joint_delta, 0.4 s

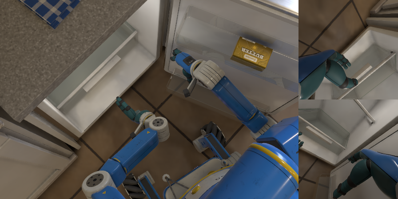R joints 7 14 -11 123 5 -91 19, 504 -182 358, 0 0 -100, 100 0 0, 96, tips 15 -12 123, 21 106 124, 4 106 125. L joints 39 20 -84 82 -15 -80 -71, 558 68 226, 97 24 6, -5 -2 100, 46, tips 15 -16 125, 21 -77 126, 4 -78 125. Torso joints 116. Camera 212 156 1687, 19 -13 -97, -54 -84 0

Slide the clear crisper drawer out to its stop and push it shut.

L498498499496497501502501t500500500i500500500m500500500
